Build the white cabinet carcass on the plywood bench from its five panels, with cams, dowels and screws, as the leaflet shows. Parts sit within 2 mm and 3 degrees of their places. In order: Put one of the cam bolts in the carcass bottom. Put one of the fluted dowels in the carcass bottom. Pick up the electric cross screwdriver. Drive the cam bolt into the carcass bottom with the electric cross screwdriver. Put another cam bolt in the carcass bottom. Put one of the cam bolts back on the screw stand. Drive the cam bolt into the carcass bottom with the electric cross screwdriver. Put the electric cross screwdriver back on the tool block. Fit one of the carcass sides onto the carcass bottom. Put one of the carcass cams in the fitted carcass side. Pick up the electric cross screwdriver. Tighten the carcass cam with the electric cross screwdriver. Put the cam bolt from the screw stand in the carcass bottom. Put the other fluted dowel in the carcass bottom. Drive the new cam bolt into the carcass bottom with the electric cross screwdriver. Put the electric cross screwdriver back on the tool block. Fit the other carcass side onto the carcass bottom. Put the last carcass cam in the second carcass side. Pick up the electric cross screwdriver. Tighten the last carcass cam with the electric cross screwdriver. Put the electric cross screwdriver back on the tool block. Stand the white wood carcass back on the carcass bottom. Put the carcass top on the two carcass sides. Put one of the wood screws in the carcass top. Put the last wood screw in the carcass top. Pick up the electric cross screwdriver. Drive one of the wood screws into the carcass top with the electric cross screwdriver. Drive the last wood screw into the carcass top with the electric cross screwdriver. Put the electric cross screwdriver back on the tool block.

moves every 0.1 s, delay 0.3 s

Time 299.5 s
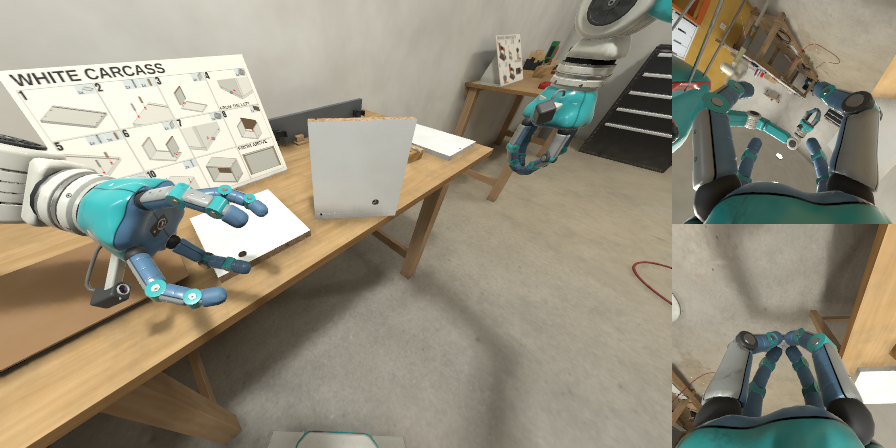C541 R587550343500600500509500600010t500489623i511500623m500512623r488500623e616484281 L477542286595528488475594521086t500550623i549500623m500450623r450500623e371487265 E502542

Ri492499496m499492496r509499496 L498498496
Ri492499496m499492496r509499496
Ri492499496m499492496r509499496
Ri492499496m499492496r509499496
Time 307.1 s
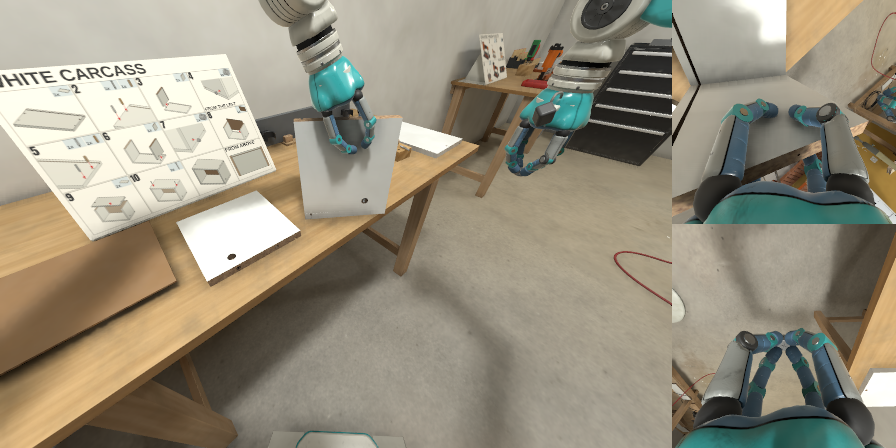C541 R587551343500600498504502600010t500489623i511500623m500512623r488500623e616485279 L511540345542591504555471579018t500516622i518500622m500484622r485500623e438465298 E502542

R503512497493482499500i492498496m499492496r509498495
R503513497492479498500i492498496m499492496r509498495
R504513497491477497500i492498496m499492496r509498496
R503514497490475496500i492498496m499492496r508498496
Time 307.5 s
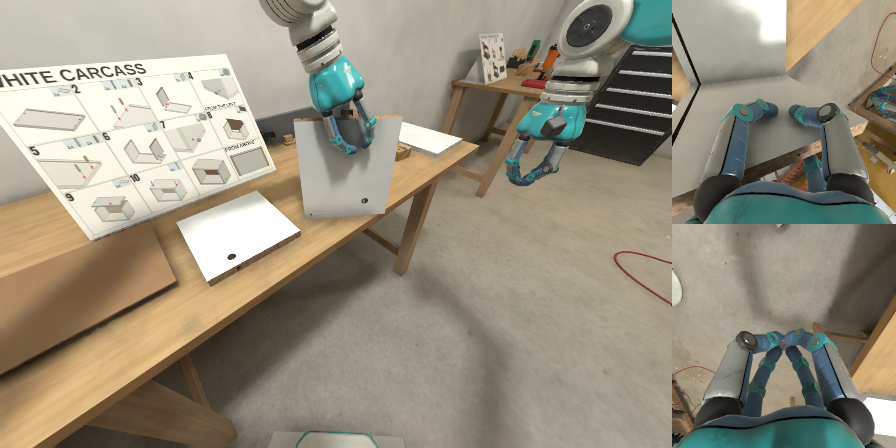C541 R588556342502599490484510598010t500489623i511500623m500512623r488500623e613487281 L511540345542591504555471579018t500516622i518500622m500484622r485500623e438465298 E502542

R502514497490472495500i492498496m499492496r508498496
R501513498489467492500i492498496m499492496r509498496
R500513499488460489500i492498496m499492496r509498496
R497514500487451484500i492498496m499492496r509498496e471513505
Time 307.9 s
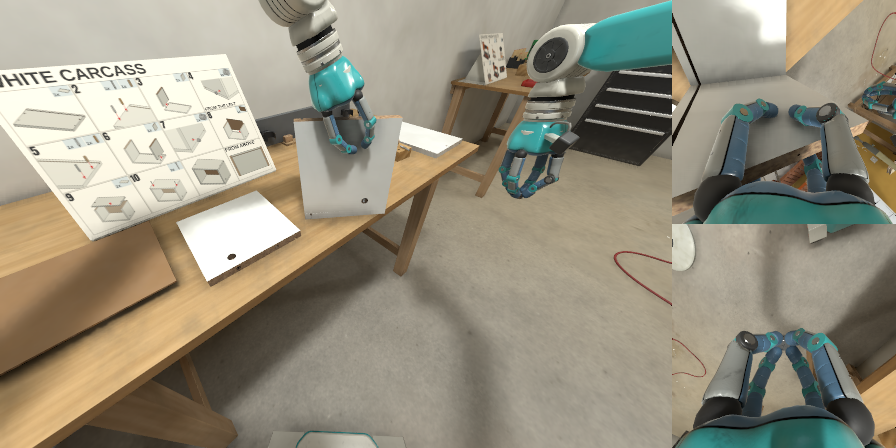C541 R590562340512597478451525584010t500489623i511500623m500512623r488500623e604490285 L511540345542591504555471579018t500516622i518500622m500484622r485500623e438465298 E502542

R493514501489445479500i492498496m499492496r509498496e481516500 Lt500465468m501544448
R489511502493449477500i492498496m499492496r509498496e492514496
R486507502497454479500i492498496m499492497r509498496e501511495
R484504502501460482500i492498496m499492497r509498496e506510494
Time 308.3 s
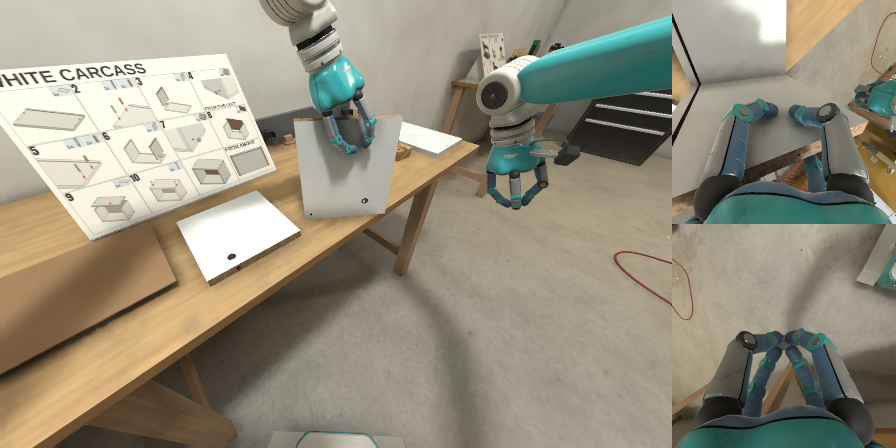C541 R590568340546587481420550533010t500489623i511500623m500512623r488500623e591494288 L511540345542591504555471579018t500516622i518500622m500484622r485500623e438465298 E502542

R483504501504464484500i492498496m499492496r509498496e507511493
R482503501505468486500i492498496m499492496r509498496e506511493
R480501500506471487500i492498496m499492496r509498496e505512493
R480500500507475490500i492498496m499492496r509498495e505511493
